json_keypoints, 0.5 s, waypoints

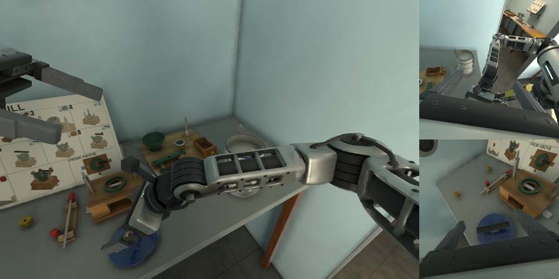R 358 171 102, 8 75 -65, 99 -11 0, 110. L 346 154 374, 8 -88 -47, -100 -9 0, 110. Base. Head -4 34. Camera 128 -6 463, 83 -6 -56, -7 -100 0
{"right": {"points": [348.7, 80.9, 180.6, 294.0, 178.3, 102.4, 422.9, 164.2, 102.2]}, "left": {"points": [337.0, 259.3, 430.3, 281.5, 148.2, 373.8, 411.1, 159.3, 374.4]}, "base": [0.0, 0.0, 0.000], "head": [-0.071, 0.594]}

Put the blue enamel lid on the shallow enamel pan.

{"right": {"points": [349.9, 79.7, 134.3, 295.1, 177.2, 56.0, 424.3, 163.0, 55.8]}, "left": {"points": [336.8, 259.0, 430.4, 281.4, 147.9, 373.8, 410.9, 159.0, 374.4]}, "base": [0.2, 0.0, 0.000]}
